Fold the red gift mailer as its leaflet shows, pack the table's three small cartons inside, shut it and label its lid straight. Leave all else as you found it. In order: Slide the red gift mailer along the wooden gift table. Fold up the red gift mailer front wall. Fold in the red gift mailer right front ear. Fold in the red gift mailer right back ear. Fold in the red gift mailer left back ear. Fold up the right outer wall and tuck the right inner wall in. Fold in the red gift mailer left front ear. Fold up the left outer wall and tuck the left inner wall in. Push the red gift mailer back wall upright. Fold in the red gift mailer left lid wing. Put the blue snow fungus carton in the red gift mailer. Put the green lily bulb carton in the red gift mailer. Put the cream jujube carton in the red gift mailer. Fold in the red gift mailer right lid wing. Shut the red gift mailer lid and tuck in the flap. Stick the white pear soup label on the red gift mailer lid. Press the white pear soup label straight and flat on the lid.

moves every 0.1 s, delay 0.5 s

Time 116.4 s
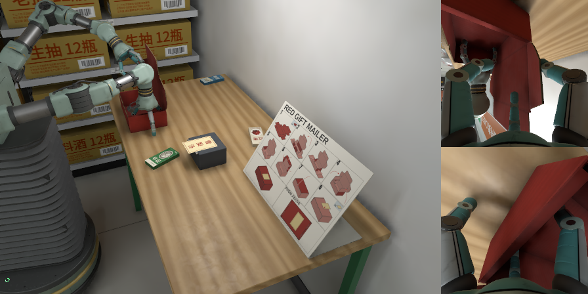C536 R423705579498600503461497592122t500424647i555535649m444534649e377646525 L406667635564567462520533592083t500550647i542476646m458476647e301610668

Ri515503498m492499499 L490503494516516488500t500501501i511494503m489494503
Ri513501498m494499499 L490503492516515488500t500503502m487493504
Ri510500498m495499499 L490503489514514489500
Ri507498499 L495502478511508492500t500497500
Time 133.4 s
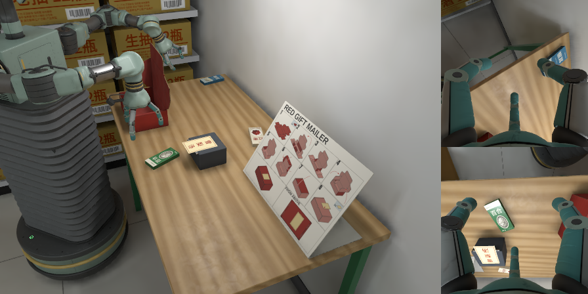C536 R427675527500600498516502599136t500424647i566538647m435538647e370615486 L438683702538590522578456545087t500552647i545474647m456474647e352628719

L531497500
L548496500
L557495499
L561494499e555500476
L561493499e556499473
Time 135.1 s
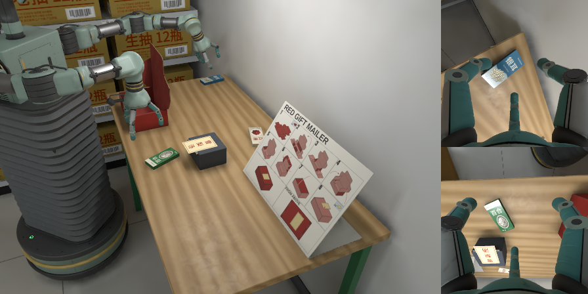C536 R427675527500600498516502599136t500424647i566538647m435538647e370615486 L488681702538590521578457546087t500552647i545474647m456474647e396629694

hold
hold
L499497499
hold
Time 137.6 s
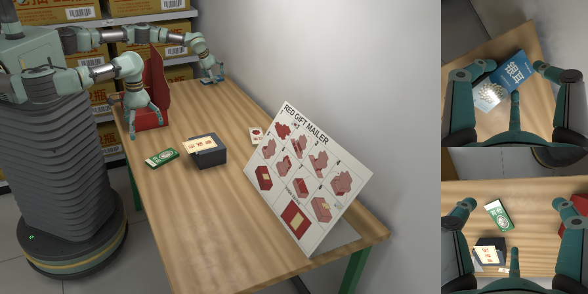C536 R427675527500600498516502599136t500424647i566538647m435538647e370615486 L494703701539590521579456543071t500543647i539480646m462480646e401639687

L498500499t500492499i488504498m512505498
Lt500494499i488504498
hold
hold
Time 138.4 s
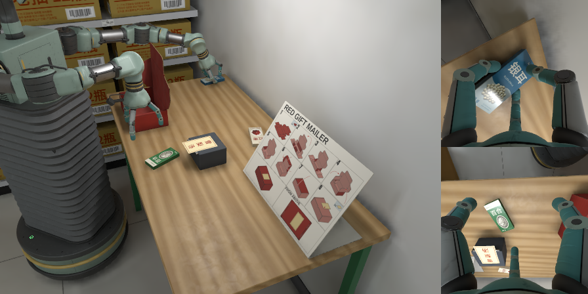C536 R427675527500600498516502599136t500424647i566538647m435538647e370615486 L494704701538590521579456543054t500531645i534484646m467485646e401639688

hold
hold
hold
hold
hold
hold
hold
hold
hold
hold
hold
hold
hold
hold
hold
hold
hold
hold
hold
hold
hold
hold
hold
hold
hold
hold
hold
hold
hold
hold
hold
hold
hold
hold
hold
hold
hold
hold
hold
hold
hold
Lt500502501i493500499m507500499
Lt500501500i490501498m510501498
Lt500499500i489502498m511502498
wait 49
L499497499
L499492499
L499485499
L498474499
L498464500
L497456499
L498454499
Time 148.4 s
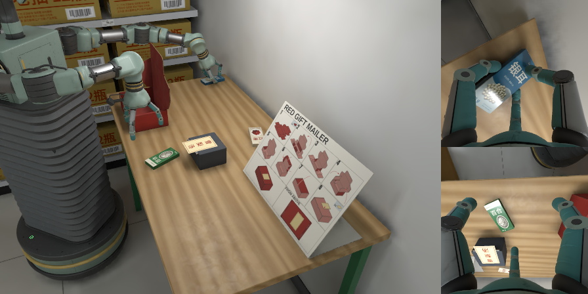C536 R427675527500600498516502599136t500424647i566538647m435538647e370615486 L493704701538590521579456543052t500529645i533485646m467486646e400639688

L498465499
hold
hold
hold
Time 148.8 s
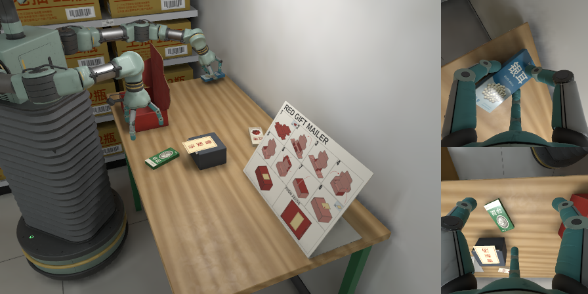C536 R427675527500600498516502599136t500424647i566538647m435538647e370615486 L494697701539590521579456543052t500529645i533485646m467486646e400637689

L498497499
hold
hold
hold
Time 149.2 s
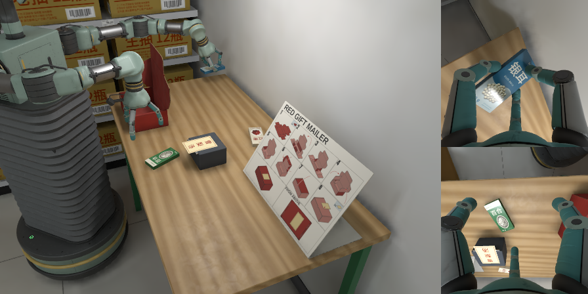C536 R427675527500600498516502599136t500424647i566538647m435538647e370615486 L494687701539590521579456543052t500529645i533485646m467486646e400632689

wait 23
B500498501
B500496503
B501495504
B501494505
B502492506
B502491507
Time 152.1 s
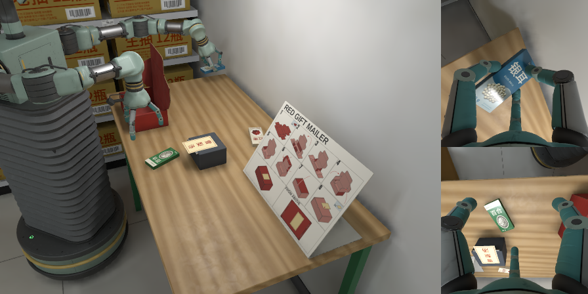C536 R427675527500600498516502599136t500424647i566538647m435538647e370615486 L494687701539590521579456543052t500529645i533485646m467486646e400632689

B502490508
B501490508
B502489508
B502490508
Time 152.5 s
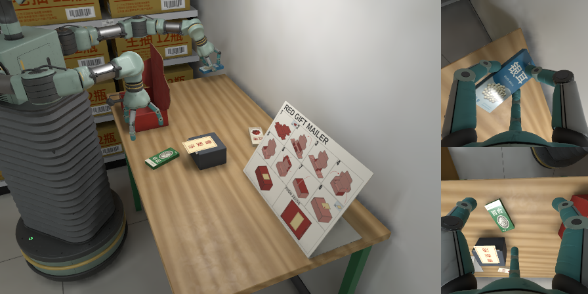C536 R427675527500600498515502599136t500424647i566538647m435538647e371615485 L492687701538590522578456544052t500529645i533485646m467486646e398631689

B502490509
B501490509
B502490508
B502491507
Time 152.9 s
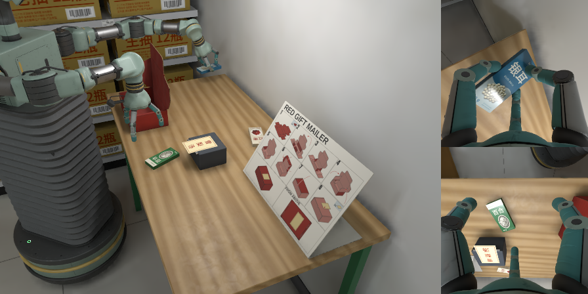C536 R428675526500600498513502599136t500424647i566538647m435538647e372615482 L489687701538590523577456546052t500529645i533485646m467486646e395632687

B501492506
B501494505
B501495504
hold
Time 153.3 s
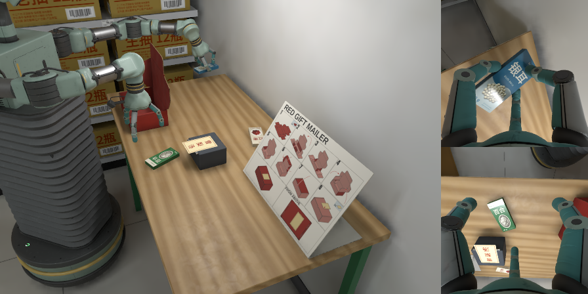C536 R429675525500600498510502599136t500424647i566538647m435538647e374615480 L485687701537590524576456548052t500529645i533485646m467486646e392632685

hold
B500499501
B500498502
B501496503
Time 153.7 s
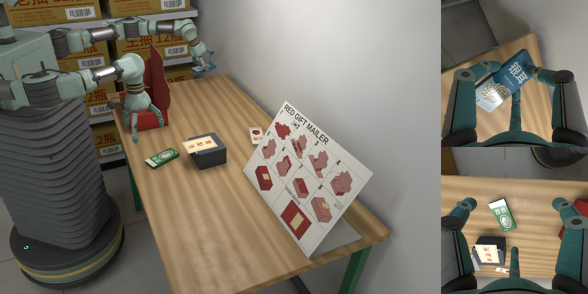C536 R429675523500600498508502600136t500424647i566538647m435538647e375615478 L482686701537590524575456549052t500529645i533485646m467486646e389632683

B501495503
B501494505
B501493506
B502491507
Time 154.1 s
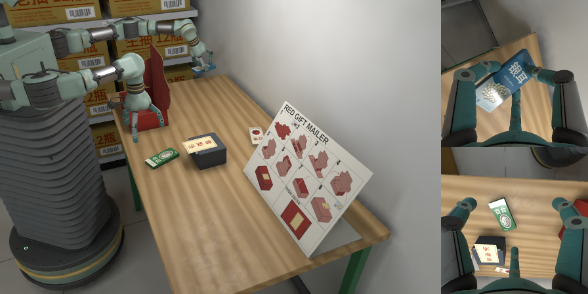C536 R429675524500600498508502600136t500424647i566538647m435538647e375615478 L481687702537590524575456549052t500529645i533485646m467486646e388632683

B502490507
B502490508
B501490509
B502489509
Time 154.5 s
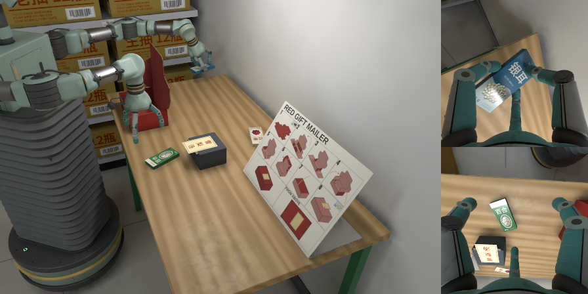C536 R429675523500600498507502600136t500424647i566538647m435538647e376615476 L479687701536590525574456550052t500529645i533485646m467486646e387632682

B502489508
B502490508
B501491508
B501491507
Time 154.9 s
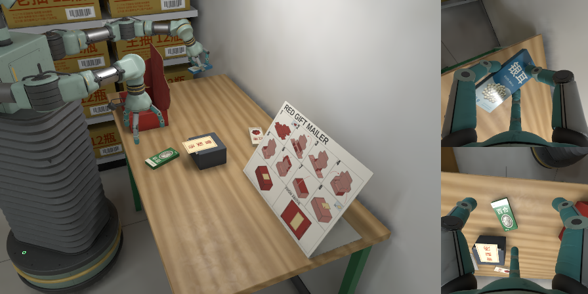C536 R430675522500600498505502600136t500424647i566538647m435538647e377615474 L477687701536590526573456552052t500529645i533485646m467486646e384632680

B501492506
B501493505
B501495504
B501497503
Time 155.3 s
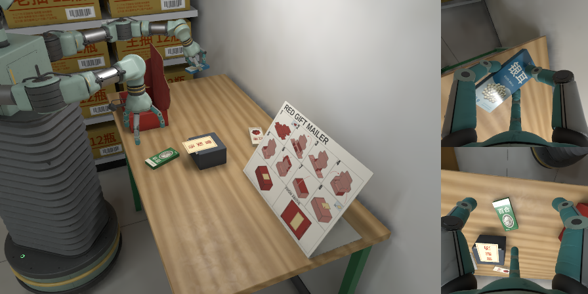C536 R430675520500600498502502600136t500424647i566538647m435538647e379615472 L473687701535590526572456553052t500529645i533485646m467486646e381632677

hold
B500499501
B500498501
B501497502
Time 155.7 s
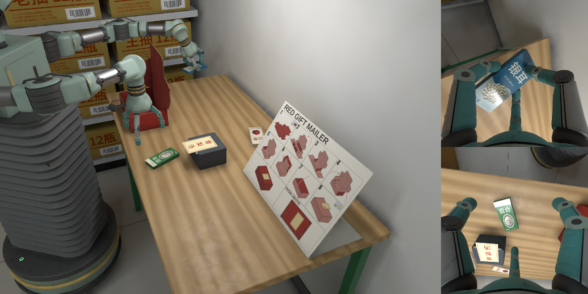C536 R431675520500600498500502600136t500424647i566538647m435538647e380615470 L469687701535590527571456555052t500529645i533485646m467486646e378632676

B501495503
B501494505
B501492506
B502491507
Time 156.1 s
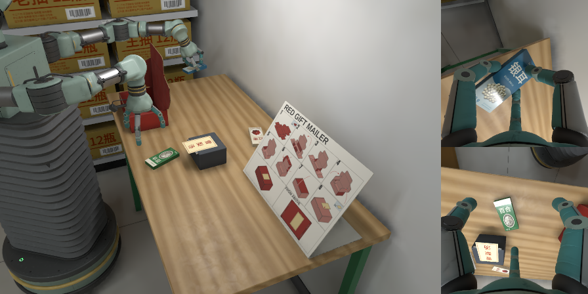C536 R431675520500600498500502600136t500424647i566538647m435538647e381615470 L469687701535590527571456555052t500529645i533485646m467486646e378632675

B502490508
B502490508
B502490508
B502490508
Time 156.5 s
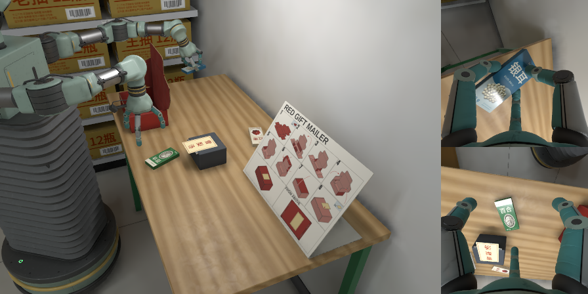C536 R431675519500600498499502600136t500424647i566538647m435538647e382615468 L467687701534590528570456556052t500529645i533485646m467486646e377632674

B501490509
B501490509
B502490508
B502491507
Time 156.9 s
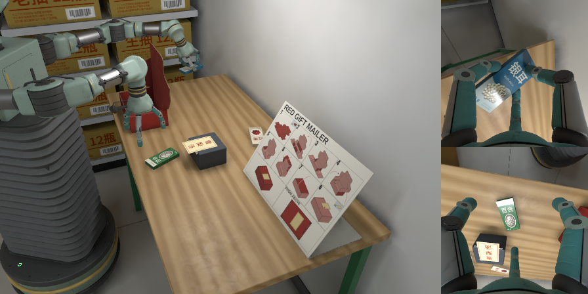C536 R432675518500600498497502600136t500424647i566538647m435538647e383615466 L464687700534590528569456557052t500529645i533485646m467486646e374632672

B501492506
B501494505
B501495504
B501497502
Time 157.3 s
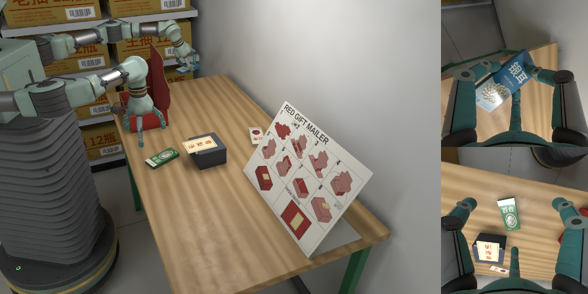C536 R432675517500600498494502600136t500424647i566538647m435538647e385615464 L460687700533590529567456559052t500529645i533485646m467486646e371632669

hold
B500499501
B500498502
B500497503
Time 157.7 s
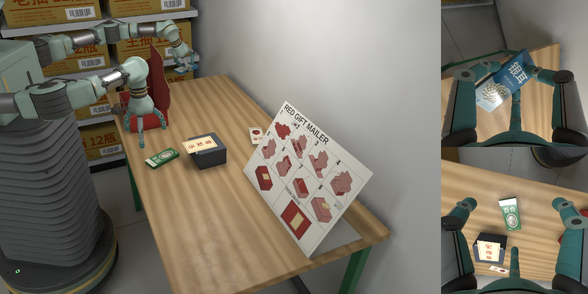C536 R433675516500600498493502600136t500424647i566538647m435538647e387615463 L458687700533590530567456560052t500529645i533485646m467486646e369632667

B501495503
B501494505
B502492506
B502491507
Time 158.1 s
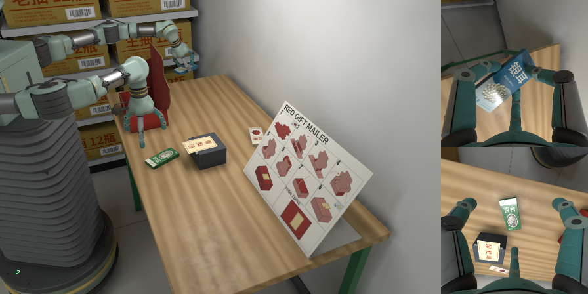C536 R433675516500600498492502600136t500424647i566538647m435538647e387615462 L457687700532590530566456561052t500529645i533485646m467486646e368632667

B502490507
B501490508
B501490509
B502490509
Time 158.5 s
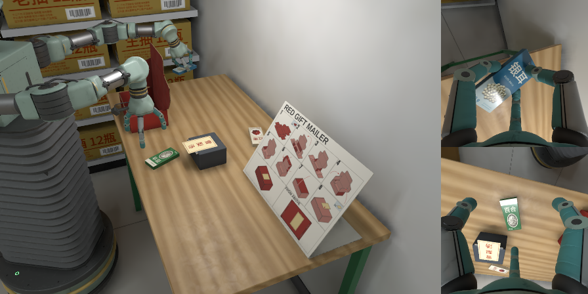C536 R434675515500600498491502600136t500424647i566538647m435538647e388615461 L455687700532590530566456561052t500529645i533485646m467486646e367632666

B502489508
B502489508
B502490508
B502492507
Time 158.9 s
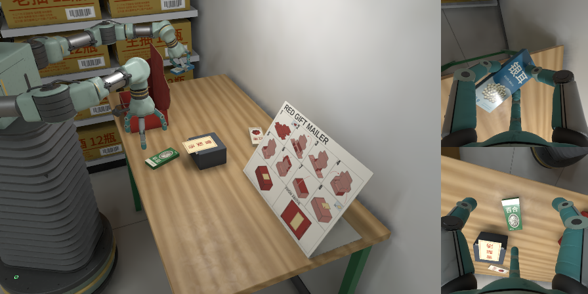C536 R434675514500600498489502599136t500424647i566538647m435538647e390615459 L452687699531590531564456563052t500529645i533485646m467486646e365632663

B501493506
B501494505
B501495504
B501496503
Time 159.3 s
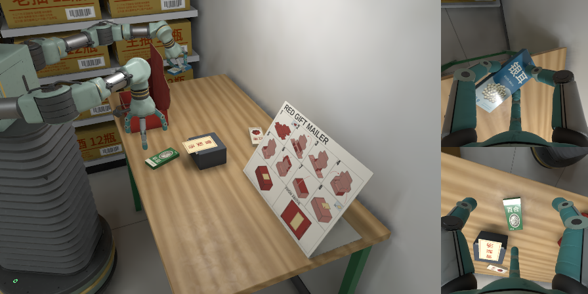C536 R435675513501600498486502599136t500424647i566538647m435538647e392615457 L448687698531590532563456564052t500529645i533485646m467486646e362632660

hold
hold
B500499501
B500497502
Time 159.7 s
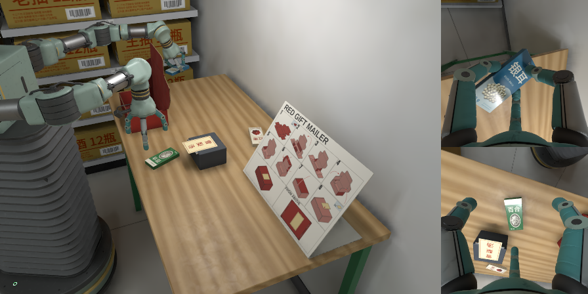C536 R436675513501600498485502599136t500424647i566538647m435538647e394615456 L445687698530590532562456565052t500529645i533485646m467486646e360632658

B500495504
B501494505
B502492506
B502491507
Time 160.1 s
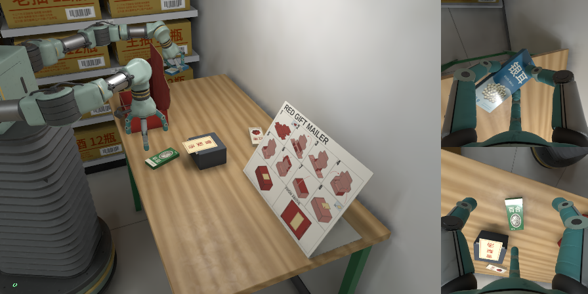C536 R436675512501600498484502599136t500424647i566538647m435538647e394615455 L445687697530590532561456566052t500529645i533485646m467486646e359632658

B501490508
B501490508
B502490508
B502490508
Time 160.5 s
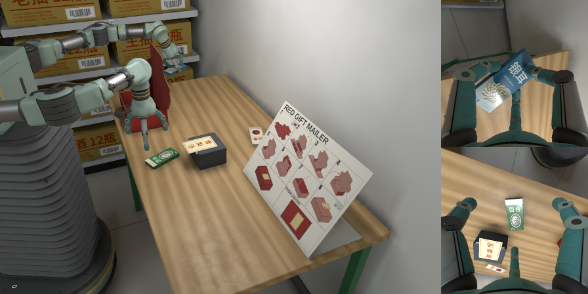C536 R436675512501600498483502599136t500424647i566538647m435538647e395615454 L443687697530590533561456566052t500529645i533485646m467486646e358631657

B502489509
B502489508
B502490508
B502492507
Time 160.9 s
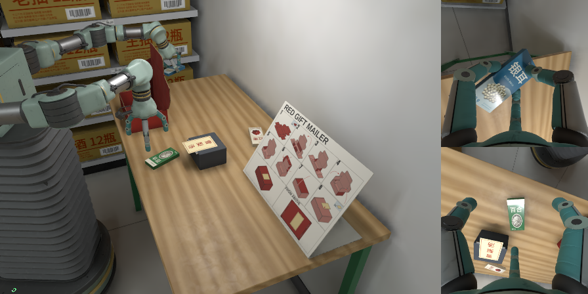C536 R437675511501600498481502598136t500424647i566538647m435538647e397615452 L440687696529590533559456568052t500529645i533485646m467486646e355632654

B501493506
B501494505
B501495504
B501496503
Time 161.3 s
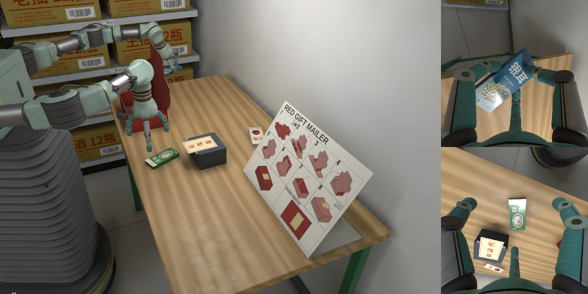C536 R438675510501600498479502598136t500424647i566538647m435538647e399615451 L436687695528590534557456569052t500529645i533485646m467486646e353632651

hold
hold
B500499501
B500497503
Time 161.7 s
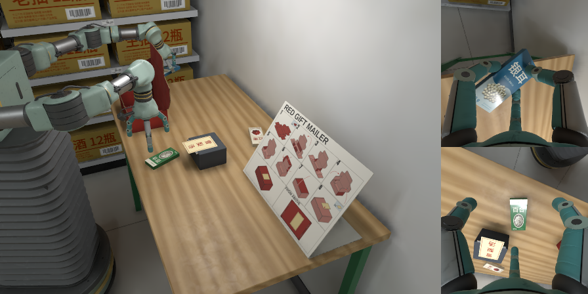C536 R438675509501600498477502597136t500424647i566538647m435538647e401615449 L434687695528590534556456570052t500529645i533485646m467486646e351632649

B501495504
B501493505
B501492506
B501491507
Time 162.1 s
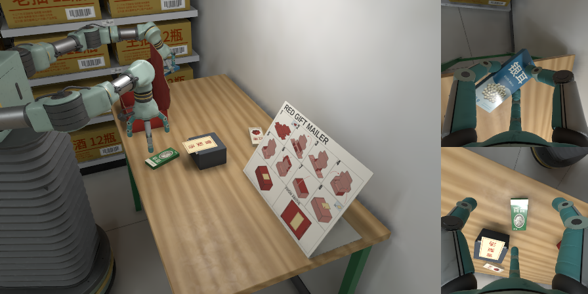C536 R439675509501600498477502597136t500424647i566538647m435538647e402615449 L433687694527590535556456570052t500529645i533485646m467486646e351632648

B502491508
B502490508
B502490508
B502489508
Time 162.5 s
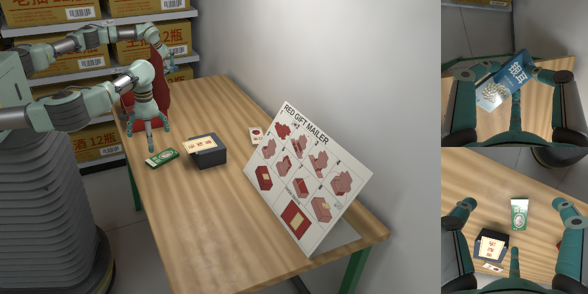C536 R439675509501600498476502597136t500424647i566538647m435538647e403615448 L432687694527590535555456571052t500529645i533485646m467486646e350631647

B502489509
B502490509
B502491508
B501491506
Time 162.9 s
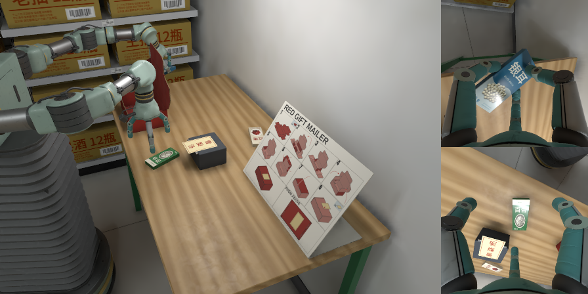C536 R440675508501600498473502596136t500424647i566538647m435538647e405615446 L428687693526590535554456572052t500529645i533485646m467486646e347632644

B501492506
B501494505
B501495504
B501497502
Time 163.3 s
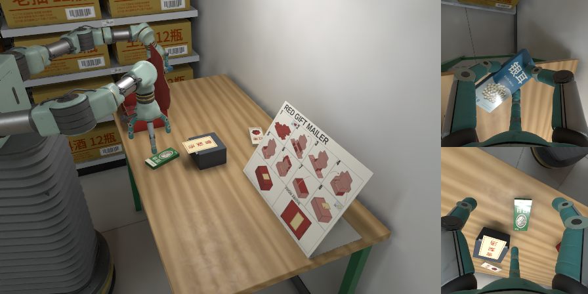C536 R441675507501600499471502596136t500424647i566538647m435538647e407615445 L425686691525590536552456573052t500529645i533485646m467486646e345632641

hold
B500499501
B500498502
B500497503
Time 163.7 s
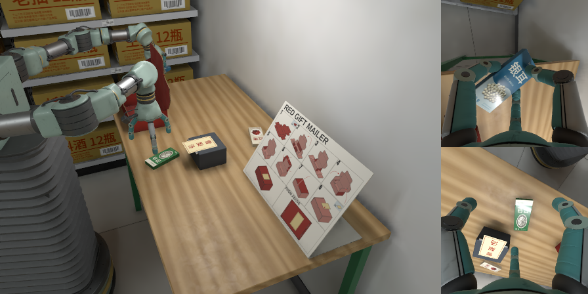C536 R441675506501600499469502595136t500424647i566538647m435538647e409615443 L422686690525590537551456574052t500529645i533485646m467486646e343632638

B501495504
B501493505
B502492506
B501491507
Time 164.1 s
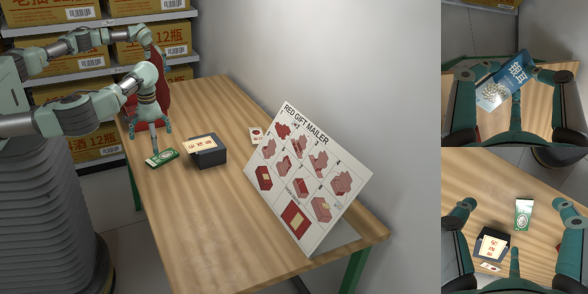C536 R442675506501600498469502595136t500424647i566538647m435538647e410615443 L422687690524590537550456574052t500529645i533485646m467486646e343632637

B502491508
B502490508
B502490508
B501489508
